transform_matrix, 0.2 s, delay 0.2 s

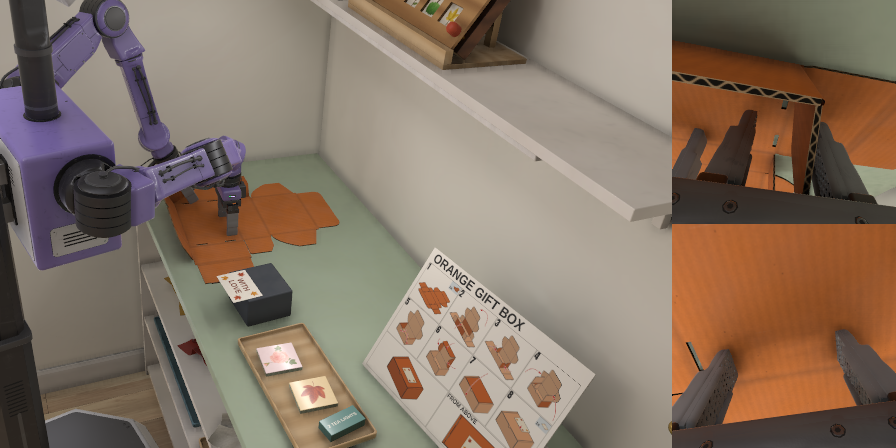R 525 111 815, 1 0 -100, 27 96 0, 88. L 492 266 833, 44 -12 -89, 27 96 0, 48. Base. Camera -310 -1351 1874, 54 65 -53, 80 -59 9
right matrix: -0.964 0.267 0.007 0.525 0.267 0.964 -0.001 0.111 -0.007 0.001 -1.000 0.815; gripper: 0.088
left matrix: -0.858 0.269 0.438 0.492 0.239 0.963 -0.123 0.266 -0.455 -0.001 -0.890 0.833; gripper: 0.048
base: 0.000 0.000 0.000

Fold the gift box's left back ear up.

right matrix: -0.964 0.266 0.001 0.523 0.266 0.964 0.002 0.112 -0.001 0.002 -1.000 0.803
left matrix: -0.859 0.269 0.437 0.523 0.239 0.963 -0.123 0.258 -0.454 -0.002 -0.891 0.823
